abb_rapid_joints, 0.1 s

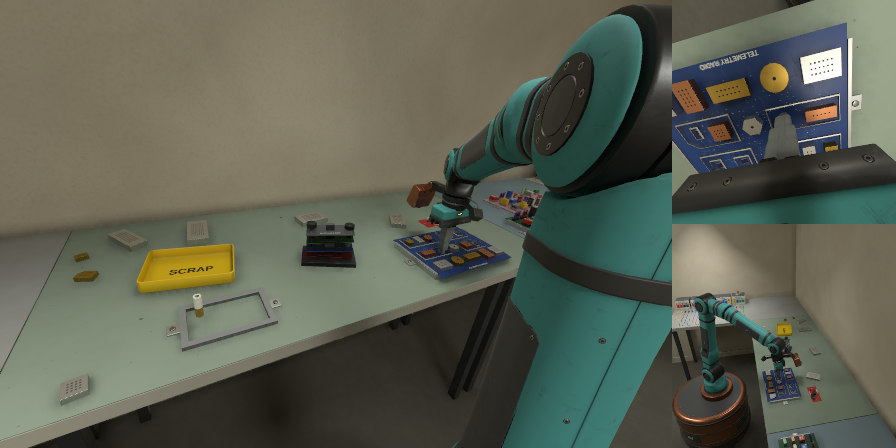R joints 52 3 110 0 67 -40, 429 -476 39, 0 0 -100, 21 98 0, 0. Base. Camera 80 245 436, 67 -60 -44, -64 -77 8
MoveAbsJ [52.2,3.0,109.5,0.0,67.3,-40.0], vmax, fine, tool0;
g_MoveTo 0.0;
Set_base [0.0,0.0,0.0];

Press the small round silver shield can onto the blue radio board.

MoveAbsJ [51.9,2.3,109.1,0.1,68.5,-39.7], vmax, fine, tool0;
g_MoveTo 0.2;
Set_base [0.0,-0.1,0.0];
